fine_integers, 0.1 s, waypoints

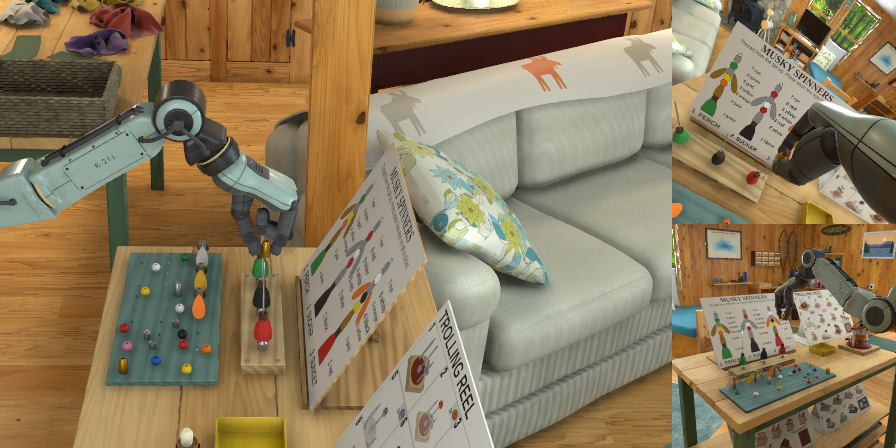R 740 -240 1089, 2 6 -100, 94 -35 0, 2, tips 20 42 149, 21 72 151, 8 53 80, -13 50 71. Camera 200 -1578 1865, 39 80 -45, 91 -42 5
73970,-23987,108886,-25504,-17731,-735,173,1951,4168,14869,2132,7228,15054,824,5275,7985,-1341,5030,7075

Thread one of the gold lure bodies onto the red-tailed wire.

73959,-23898,107672,-25517,-17731,-748,0,2038,4781,14789,2212,6647,14903,819,5270,7966,-1339,5033,7066
